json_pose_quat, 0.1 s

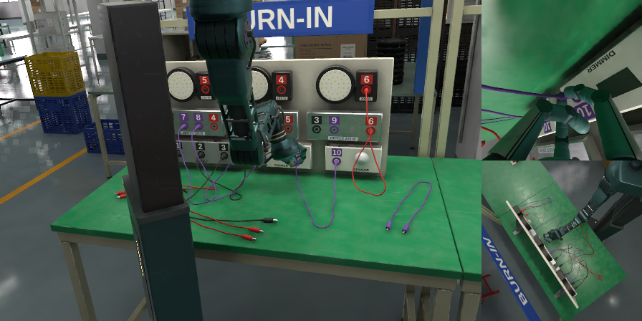R 432 333 70, 59 29 -75, 35 75 57, 20, tips 0 30 106, 11 6 149, -11 6 148. Base. Camera -232 -895 676, 32 87 -39, 93 -37 -7
{"arm": {"position": [0.432, 0.333, 0.070], "rotation": [0.258, 0.263, 0.898, 0.240], "gripper": 0.020, "thumb": [0.000, 0.030, 0.106], "index": [0.011, 0.006, 0.149], "middle": [-0.011, 0.006, 0.148]}, "base": [0.000, 0.000, 0.000]}

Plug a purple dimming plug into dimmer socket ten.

{"arm": {"position": [0.435, 0.335, 0.070], "gripper": 0.018, "index": [-0.010, -0.005, 0.133], "middle": [0.010, -0.006, 0.133]}}
